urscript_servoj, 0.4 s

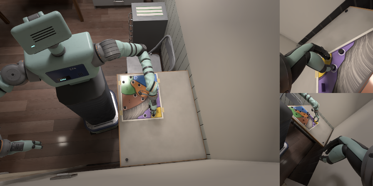R joints 65 77 -34 113 141 -90 6, 401 -198 359, 0 1 -100, 27 96 1, 15, tips 13 25 105, 18 53 105, 3 54 105. L joints -23 45 13 121 64 -67 31, 322 418 42, 3 -9 -100, -100 -5 -2, 27, tips 13 -19 104, 20 -59 105, 6 -59 105. Torso joints 329. Base. Camera 572 207 1137, -33 15 -93, 30 95 4
servoj([1.1396, 1.3390, -0.6002, 1.9762, 2.4668, -1.5765, 0.1079]) # right
rq_move(206) # right
set_thumb([0.013, 0.025, 0.105]) # right
set_index([0.018, 0.053, 0.105]) # right
set_middle([0.003, 0.054, 0.105]) # right
servoj([-0.3961, 0.7904, 0.2238, 2.1117, 1.1185, -1.1746, 0.5409]) # left
rq_move(170) # left
set_thumb([0.013, -0.019, 0.104]) # left
set_index([0.020, -0.059, 0.105]) # left
set_middle([0.006, -0.059, 0.105]) # left
set_torso([0.329])
set_base([0.000, 0.000, 0.0000])

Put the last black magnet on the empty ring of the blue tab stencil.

servoj([1.1386, 1.3388, -0.6003, 1.9756, 2.4665, -1.5763, 0.1070]) # right
rq_move(207) # right
set_thumb([0.013, 0.026, 0.104]) # right
servoj([-0.1023, 0.8858, 0.0125, 2.0237, 1.2827, -1.2437, 0.3405]) # left
rq_move(168) # left
set_middle([0.006, -0.060, 0.105]) # left
set_base([0.000, 0.000, 0.0001])
